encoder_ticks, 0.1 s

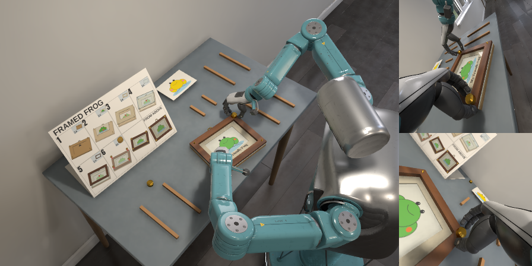R joints 127 52 -121 128 55 -71 95, 517 -229 50, 0 0 -100, 98 -19 0, 33, tips 15 23 124, 24 71 126, 6 71 125. L joints 121 33 -114 111 96 -35 4, 489 36 50, 0 1 -100, -32 95 1, 34, tips 15 -22 124, 23 -71 125, 6 -71 125. Torso joints 188. Base. Camera 320 742 1234, 20 -56 -80, -94 -33 -1
3493,2644,670,3503,2671,1240,3127,33,15,23,124,24,71,126,6,71,125,3424,2426,747,3308,3139,1650,2089,34,15,-22,124,23,-71,125,6,-71,125,188,0,0,2048

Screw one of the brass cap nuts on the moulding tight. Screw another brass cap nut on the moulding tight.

3502,2706,657,3494,2685,1372,2922,34,15,23,124,24,71,126,6,71,125,3493,2396,673,3373,2911,1667,2496,34,15,-22,124,23,-71,125,6,-71,125,188,0,0,2048
